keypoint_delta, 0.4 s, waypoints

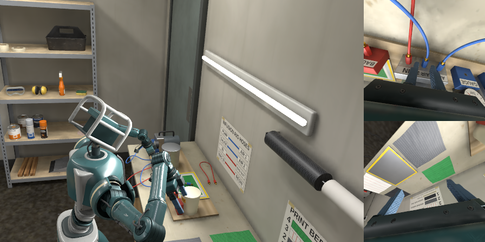R 62 810 1066, 47 88 -7, 13 1 99, 110. L -104 1064 1835, 40 91 13, -29 -1 96, 29. Base. Camera 1137, 3 39 92, 100 -7 0

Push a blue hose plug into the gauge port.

R500500500 L520370478516500477493499473 B500500500
